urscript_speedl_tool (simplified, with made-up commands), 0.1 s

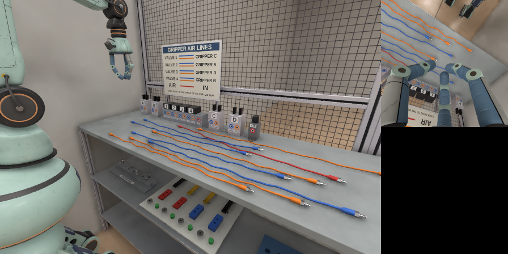R -289 53 809, 0 100 0, -80 0 60, 15, tips 0 -27 146, 9 5 147, -9 5 146. Base. Camera 366, -1 34 94, 100 2 0

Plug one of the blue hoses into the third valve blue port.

speedl(in_tool([0.000, 0.000, 0.000, 0.00, 0.00, 0.00]), a=5)
rq_move(228)
set_thumb([0.000, 0.000, 0.000])
set_index([0.000, 0.000, 0.000])
set_middle([0.000, 0.000, 0.000])
set_base([0.022, 0.037, -0.04])
